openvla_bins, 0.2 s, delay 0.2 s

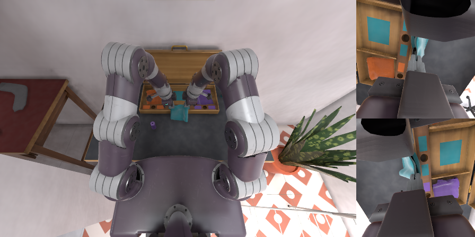R 50 -82 802, -21 38 90, -3 -92 39, 2. L -37 -75 799, 20 39 90, 2 92 -40, 3. Base. Head 0 60. Camera 1577, 0 -50 -87

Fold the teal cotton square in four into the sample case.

128 110 152 137 129 129 0 128 109 152 137 128 129 15 128 128 128 128 128
